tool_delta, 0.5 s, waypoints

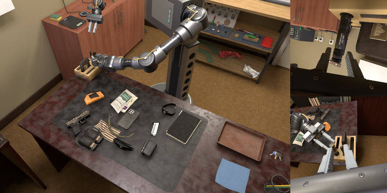R -371 860 1404, -21 57 -79, -97 0 26, 24. L -347 992 1285, -48 30 83, -87 0 -50, 35. Base. Camera 1890, 0 74 67, 100 -1 0

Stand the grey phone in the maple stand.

R500499500500500500500 L529495392511533524511 B500500500
